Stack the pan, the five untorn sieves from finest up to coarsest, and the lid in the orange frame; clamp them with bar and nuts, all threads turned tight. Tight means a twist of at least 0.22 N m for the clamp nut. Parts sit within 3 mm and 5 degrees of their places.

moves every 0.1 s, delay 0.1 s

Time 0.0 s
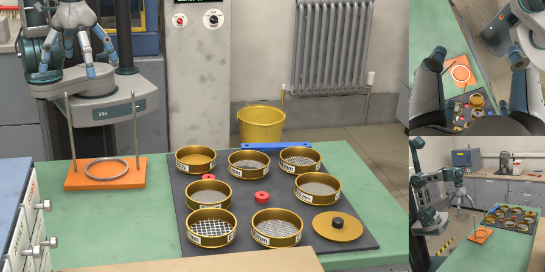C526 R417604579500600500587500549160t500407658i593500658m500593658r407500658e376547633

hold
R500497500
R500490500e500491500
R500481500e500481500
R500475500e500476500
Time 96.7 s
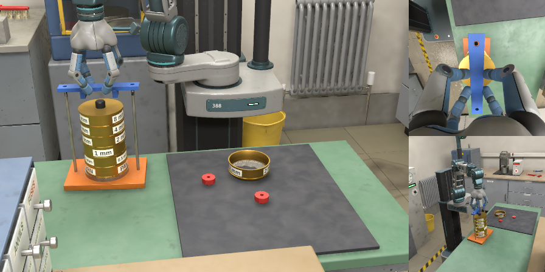C526 R434608549500600500432500427039t500470656i529500656m500529657r471500657e462536616

hold
R500500500
R500502500
R500504500
R500505500
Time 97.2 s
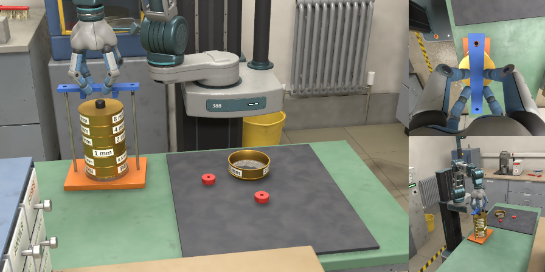C526 R434608549500600500432500427039t500470656i529500656m500529657r471500657e462536616

R500505500
R500505499e497502500
R501505500e497502500
R500505500e498501500
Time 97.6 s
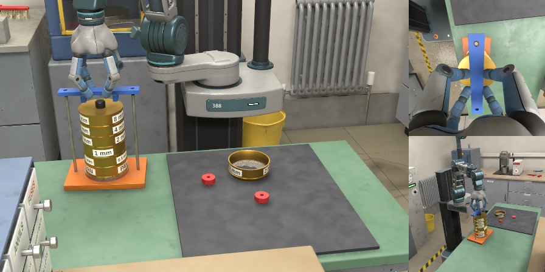C526 R434611549500600500432500427039t500470656i529500656m500529657r471500657e461536616

R500505500
R500506500
R500506500
R500506500
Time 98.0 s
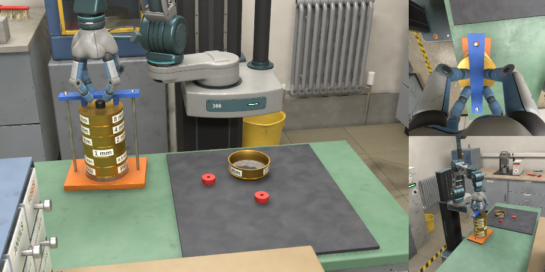C526 R434613549500600500432500427039t500470656i529500656m500529657r471500657e461537615

R500504500
R500502500
hold
hold
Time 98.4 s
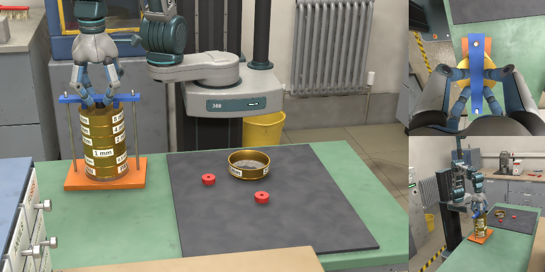C526 R434615549500600500432500427040t500470656i529500657m500529657r470500657e461537615

Rt500506498i490501496m499488495r511501496
Rt500501500i501500500m500501500r501500500
R500499500t500498500i502500500m500502500r498500500
R500497500t500496500i504500500m500504500r496500500
R500489500t500493500i507500500m500508500r492500500
R501479500t500492501i508500500m500508500r492500500
R507468498t500496501i505500501m500505500r495500500
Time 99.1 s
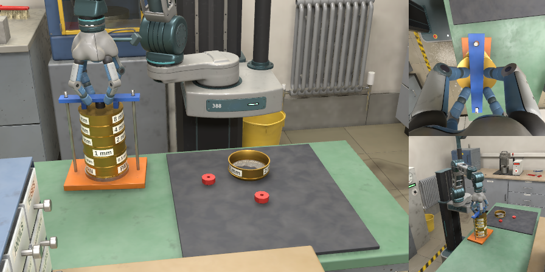C526 R434613549500600500432500427050t500465656i534500657m500534657r466500657e461537615

R516462495500498500500
R530467489501490500500
R543478485501482500500
R551493481500477500500
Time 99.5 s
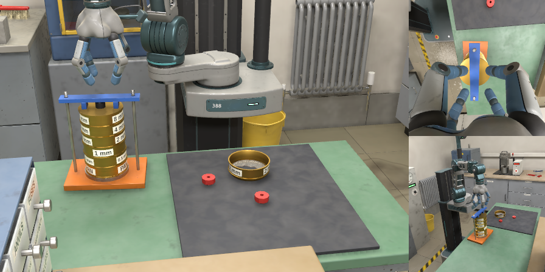C526 R440599547500600500436500423059t500461657i539500658m500539657r461500657e464536615

R554504481500476500500
R552513482500476500500
R551519482500476500500
R549523483500475500500
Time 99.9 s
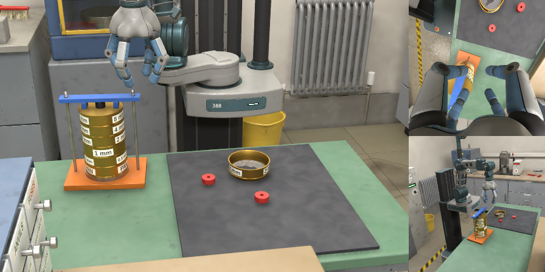C526 R462599539500600500465500406059t500461657i539500658m500539657r461500657e470535611

R548525483500476500500e509504481
R547527483500476499500
R546528484500476499500
R546530484500476499500
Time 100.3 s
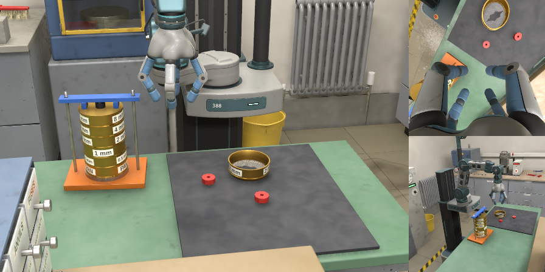C526 R482610532499600500500500400059t500461657i539500658m500539657r461500657e475537603

R547530484500476500500
R546530485499476500500
R546530484499476499500
R545530484500476499500
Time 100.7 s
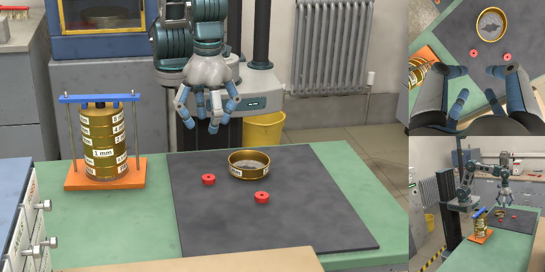C526 R504624525499600500538501408059t500461657i539500658m500539657r461500657e485541590

R545530484500476500500
R544531485499476500500
R542532486499477499500
R532533488499482499500
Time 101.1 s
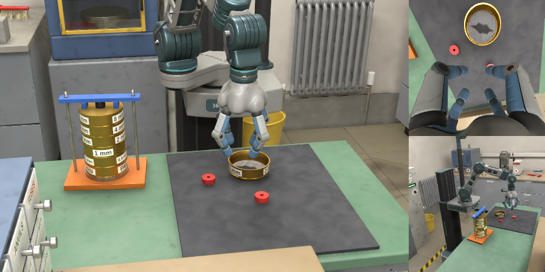C526 R520635519499600501565501424059t500461657i539500658m500539657r461500657e494545581

R522533491499487500500
R512528496499493500500e510514489
R504522499e503512494
R499513500e500506497
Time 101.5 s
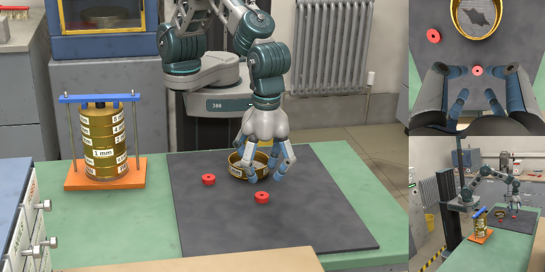C526 R531649515499600500579501439059t500461657i539500658m500539657r461500657e502553573

hold
hold
hold
hold
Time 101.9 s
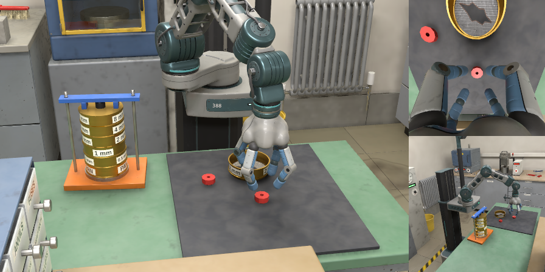C526 R530652515500600500579500438059t500461657i539500658m500539657r461500657e502553572

hold
R501508500t500505500i494500500m500495500r504500500
R500516500
R500523500t500505500i494500500r504500500
R500524501t500505500i494500500m500495500r504500500
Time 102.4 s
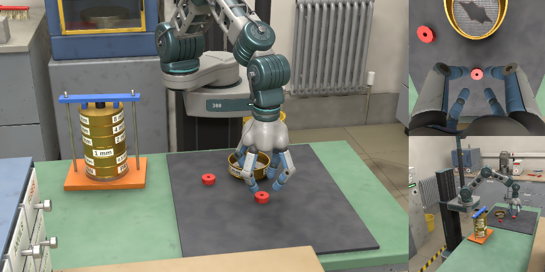C526 R531655515500600500579500438052t500465657i535500658m500536657r464500657e502554571

R500521501t500505500i494500500r504500500
R500517500t500505500i494500500m500495500r504500500
R500509500t500505500i494500500m500495500r504500500
Rt500505500i494500500m500495500r504500500
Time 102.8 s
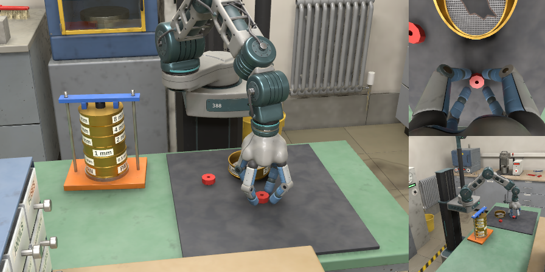C526 R531664515500600500579500438041t500471657i528500658m500531657r468500657e504558568

Rt500505500i494500500m500495500r504500500
Rt500505500i494500500m500495500r504500500
Rt500505500i494500499m500495500r504500500
Rt500503498i495500497m500496498r504500498
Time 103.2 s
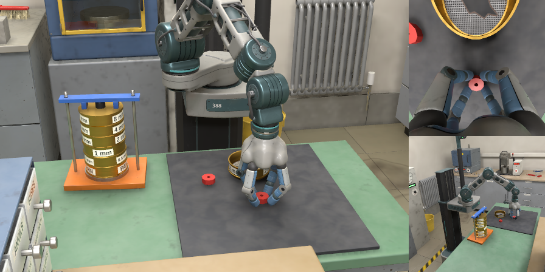C526 R531664515500600500579500438030t500477658i522500658m500526658r472500657e504558568

Rt500508496i486500493m500487494r513500495
Rt500513493i479500488m500479489r521500490
Rt500514493i477500488m500478489r522500490
Ri478500488r521500489
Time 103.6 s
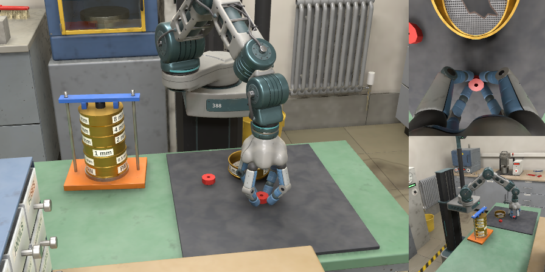C526 R531664515500600500579500438027t500478657i520500657m500524657r474500657e504558568

hold
hold
R500489500m500478489
R500478500500499500500
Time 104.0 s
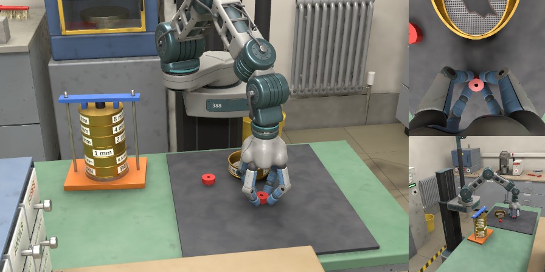C526 R531664515500600500579500438027t500478657i520500657m500524657r474500657e504558568

R496466502500497500500t500511495i482500491m500482491r518500492
R491461504500494500500t500509496i485500493m500485493r514500494
R482458508500487500500i484500492m500484492r516500493
R473459512501479500500t500511495i482500491m500481491r518500492
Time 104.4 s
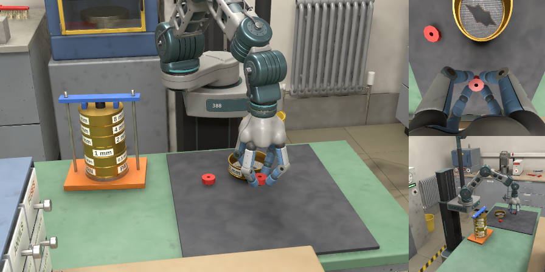C526 R527648517500600499585500447027t500478657i520500657m500524657r474500657e499550576

R465462516501474500500t500513494i479500489m500479489r520500490
R460466518501473500500m500478489r521500490
R458469519500474501500
R458470519500474501500
